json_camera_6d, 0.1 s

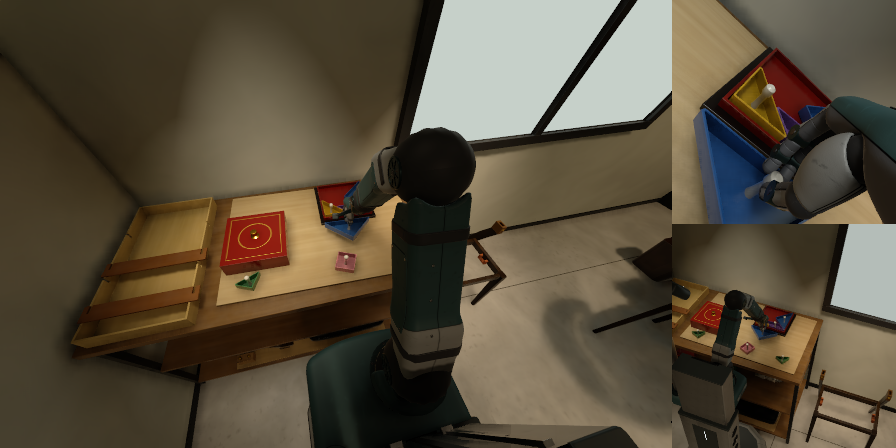R 51 -15 866, 0 66 75, -15 -74 65, 7, tips 15 33 124, 24 54 125, 6 56 126. Base. Camera 731, 0 -66 -75
{"arm": {"position": [0.051, -0.015, 0.866], "rotation": [-0.989, 0.113, -0.099, -0.150, -0.743, 0.652], "gripper": 0.007, "thumb": [0.015, 0.033, 0.124], "index": [0.024, 0.054, 0.125], "middle": [0.006, 0.056, 0.126]}, "base": [0.000, 0.000, 0.000]}

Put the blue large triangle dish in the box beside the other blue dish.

{"arm": {"position": [0.051, -0.037, 0.842], "rotation": [-0.989, 0.113, -0.099, -0.150, -0.743, 0.653], "gripper": 0.000, "thumb": [0.015, 0.039, 0.123], "index": [0.024, 0.052, 0.124], "middle": [0.006, 0.051, 0.124]}, "base": [0.000, 0.000, 0.000]}
